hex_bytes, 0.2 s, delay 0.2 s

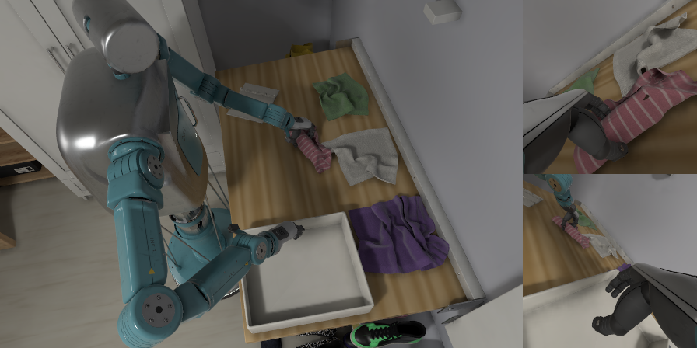R -37 978 395, -1 99 10, 82 -5 58, 50, tips 15 14 124, 21 79 125, 4 80 125. L 45 1116 866, 0 100 -4, -83 -2 -55, 54, tips 16 -14 124, 21 -81 125, 4 -85 125. Base. Camera 1915, -9 84 54, 99 11 0

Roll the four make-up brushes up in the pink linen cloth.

80080080080080080078D8008008008008008008008008007FD7FD7FE8008008006F27FE7D5801800832800800811800800800800
